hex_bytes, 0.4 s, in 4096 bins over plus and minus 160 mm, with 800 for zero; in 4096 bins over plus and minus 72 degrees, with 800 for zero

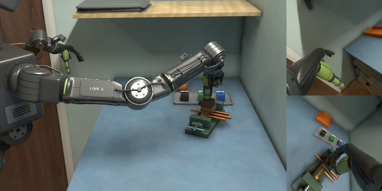R 234 533 1205, -1 100 0, 22 0 98, 16, tips 15 31 124, 24 60 125, 6 63 126, -10 42 56, -22 42 50. L -342 515 1552, 34 94 8, -35 20 -91, 96, tips 15 12 123, 24 -105 124, 6 -106 125, -10 -40 67, -21 -39 59. Base. Camera 653, -1 40 92, 100 3 0

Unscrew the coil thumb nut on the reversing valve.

7F88047D17FA7FD80FFC18047A181E80882B8168038408188008008008008008008017FD803800800800000800800800800800800800800800800800800800800800800800800
